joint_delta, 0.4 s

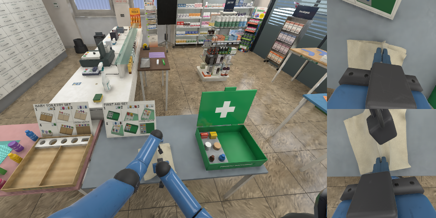R joints -32 0 92 -13 -65 27, 492 -13 874, 49 6 -87, 13 -99 0, 4. L joints -24 35 43 -15 -58 37, 668 12 873, 41 6 -91, 13 -99 0, 6. Torso joints 792. Base. Camera 114 -7 1723, 73 -6 -68, -8 -100 0

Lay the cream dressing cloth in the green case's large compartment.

R500502484499514503496 L500510468497520507499 T525
